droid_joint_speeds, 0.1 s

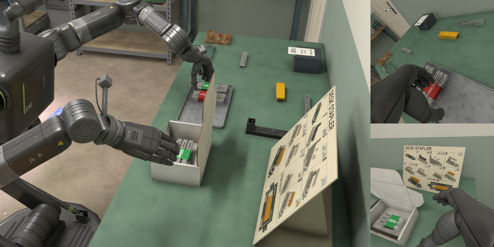R joints 100 65 -66 97 100 -61 46, 565 -234 230, 0 64 -77, 100 0 0, 96, tips 15 -12 123, 21 106 124, 4 106 125, -13 107 122, -28 104 102. L joints 122 46 -109 96 68 -92 109, 589 317 115, 9 -5 -99, -50 -87 0, 58, tips 15 -10 125, 21 -83 125, 4 -83 126, -13 -84 122, -28 -86 109. Torso joints 171. Base. Camera 819 -1027 845, -18 81 -56, 98 22 1

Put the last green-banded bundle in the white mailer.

[-0.01, 0.00, 0.00, 0.00, 0.00, 0.01, -0.01, 0.00, 0.000, 0.000, 0.000, 0.000, 0.000, 0.000, 0.000, 0.000, 0.000, 0.000, 0.000, 0.000, 0.000, 0.000, 0.000, -0.01, 0.10, -0.18, -0.55, 0.01, -0.03, 0.01, 0.39, 0.000, 0.000, 0.000, 0.000, 0.000, 0.000, 0.000, 0.000, 0.000, 0.000, 0.000, 0.000, 0.000, 0.000, 0.000, 0.004, 0.000, 0.000, 0.00]
